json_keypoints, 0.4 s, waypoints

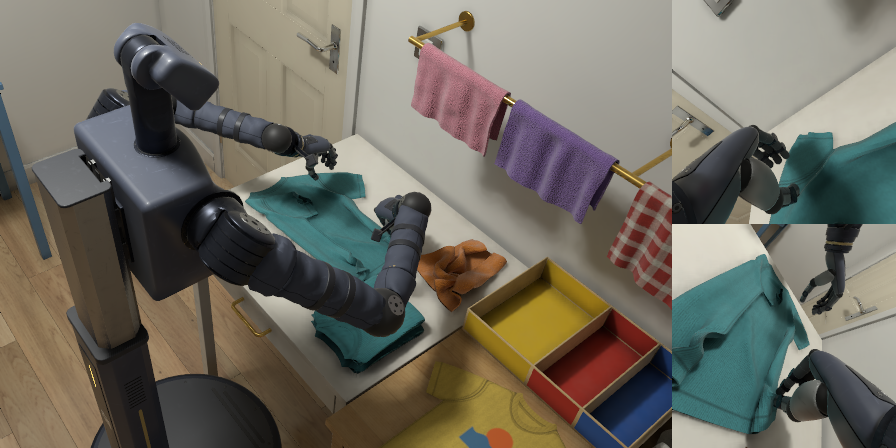R 604 -86 845, 32 0 -95, 4 100 2, 0, tips 15 38 125, 17 53 126, 7 45 63, -10 43 56, -22 42 51. L 581 174 879, 23 0 -97, -97 -10 -23, 37, tips 15 -21 124, 21 -73 125, 4 -73 125, -13 -74 122, -28 -76 109. Base. Camera -366 -965 2095, 48 54 -69, 78 -62 6
{"right": {"points": [565.5, -86.5, 958.3, 603.3, -96.2, 844.4, 604.1, -76.2, 844.7], "thumb": [14.5, 38.4, 125.0], "index": [16.6, 52.6, 125.9], "middle": [6.5, 44.7, 62.9], "ring": [-10.3, 43.2, 55.9], "little": [-22.1, 41.7, 50.7]}, "left": {"points": [554.1, 174.1, 996.0, 553.7, 171.5, 872.6, 609.3, 177.0, 885.7], "thumb": [15.0, -20.9, 124.2], "index": [20.9, -73.2, 125.3], "middle": [3.9, -73.5, 125.2], "ring": [-12.5, -73.9, 121.9], "little": [-27.5, -75.8, 109.1]}, "base": [0.0, 0.0, 0.000]}

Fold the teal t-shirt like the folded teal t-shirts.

{"right": {"points": [595.8, -85.2, 962.4, 621.8, -94.3, 845.2, 622.9, -74.4, 845.6], "thumb": [20.6, 79.0, 102.1], "index": [24.5, 14.3, 101.9], "middle": [6.5, 44.5, 63.1], "ring": [-10.6, 42.7, 55.6], "little": [-21.7, 41.7, 50.6]}, "left": {"points": [607.5, 174.3, 998.4, 596.4, 171.7, 875.5, 652.9, 177.2, 883.7], "thumb": [15.1, -20.2, 124.2], "index": [21.0, -73.2, 125.3], "middle": [3.9, -72.8, 125.0], "ring": [-12.5, -73.8, 121.9], "little": [-27.9, -75.4, 109.0]}, "base": [0.2, 0.0, 0.000]}
